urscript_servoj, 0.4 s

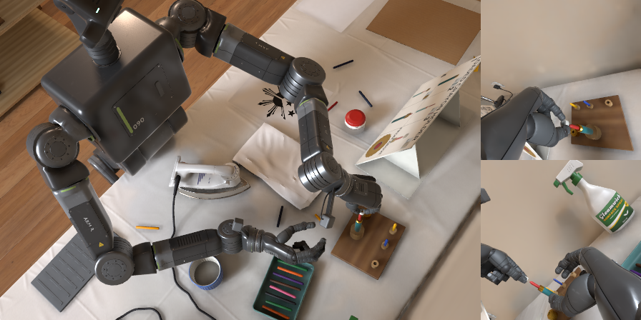R joints 35 20 -70 83 111 30 21, 542 59 119, 40 92 0, 92 -40 -1, 35, tips 15 22 124, 24 72 125, 6 72 125, -10 40 66, -22 39 60. L joints 67 19 -61 78 24 -100 74, 605 162 171, -4 6 -100, -82 -57 0, 0, tips 15 -37 125, 16 -61 125, 7 -44 66, -10 -41 60, -21 -41 54. Torso joints 302. Base. Camera 794 -282 1270, -41 29 -86, 75 65 -14
servoj([0.6163, 0.3561, -1.2157, 1.4504, 1.9365, 0.5199, 0.3632]) # right
rq_move(161) # right
set_thumb([0.015, 0.022, 0.124]) # right
set_index([0.024, 0.072, 0.125]) # right
set_middle([0.006, 0.072, 0.125]) # right
set_ring([-0.010, 0.040, 0.066]) # right
set_little([-0.022, 0.039, 0.060]) # right
servoj([1.1730, 0.3389, -1.0666, 1.3553, 0.4269, -1.7448, 1.2997]) # left
rq_move(254) # left
set_thumb([0.015, -0.037, 0.125]) # left
set_index([0.016, -0.061, 0.125]) # left
set_middle([0.007, -0.044, 0.066]) # left
set_ring([-0.010, -0.041, 0.060]) # left
set_little([-0.021, -0.041, 0.054]) # left
set_torso([0.302])
set_base([0.000, 0.000, 0.0000])

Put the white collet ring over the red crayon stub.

set_thumb([0.015, 0.021, 0.124]) # right
set_ring([-0.009, 0.040, 0.066]) # right
set_little([-0.021, 0.040, 0.060]) # right
servoj([1.1568, 0.3346, -1.0716, 1.3535, 0.4157, -1.7344, 1.3098]) # left
rq_move(255) # left
set_thumb([0.016, -0.043, 0.123]) # left
set_index([0.016, -0.056, 0.124]) # left
set_ring([-0.010, -0.041, 0.059]) # left
set_little([-0.021, -0.040, 0.054]) # left
